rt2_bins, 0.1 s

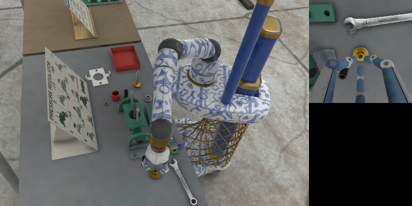R 227 560 60, 0 1 -100, 10 100 1, 21, tips 0 -19 147, 16 9 146, -16 9 147. Base. Camera 221 1095 1063, 4 -65 -76, -99 -14 7

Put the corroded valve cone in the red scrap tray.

0 130 124 146 128 128 128 197 128 128 128 128 128 128 128 128 128 128 128 128
